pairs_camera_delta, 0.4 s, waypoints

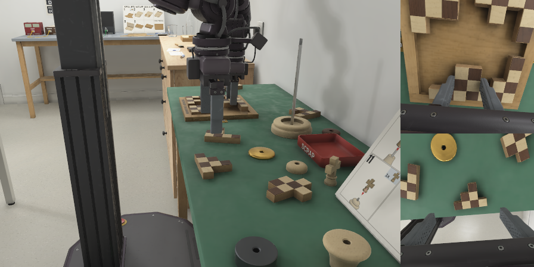R 20 -34 664, 0 93 37, 14 37 -92, 110. L 99 -110 1072, -1 93 37, -14 -37 92, 42. Base. Camera 325, 0 -93 -37

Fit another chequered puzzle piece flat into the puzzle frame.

R: position x=+0 y=+0 z=+0 | L: position x=+0 y=+4 z=+1 grip=-12 | base forward=+0 left=+0 turn_left=+0.0
